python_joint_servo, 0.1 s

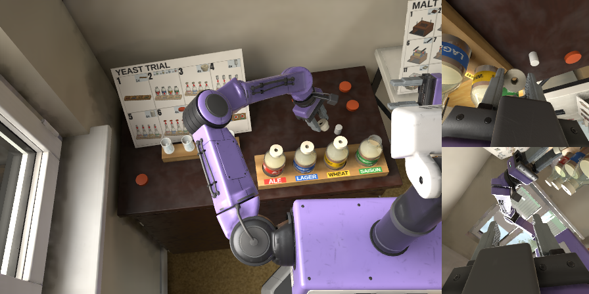R joints 123 52 26 99 59 -79 16, 492 -145 274, -1 100 0, -57 -1 -82, 57. L joints 110 24 50 90 -27 -55 106, 509 38 117, -11 -40 -91, 81 -56 15, 37. Torso joints 745. Base. Camera -134 226 1193, 46 10 -88, 1 -99 -11
right.servo_j([2.152, 0.901, 0.462, 1.734, 1.035, -1.375, 0.284])
right.gripper.move(0.057)
left.servo_j([1.919, 0.419, 0.873, 1.566, -0.479, -0.968, 1.843])
left.gripper.move(0.037)
torso.move(0.745)
base.move(0.000, 0.000, 0.000)

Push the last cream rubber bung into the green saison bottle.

right.servo_j([2.154, 0.902, 0.461, 1.735, 1.034, -1.375, 0.284])
left.servo_j([2.043, 0.243, 0.876, 1.594, -0.596, -0.983, 1.898])
left.gripper.move(0.000)
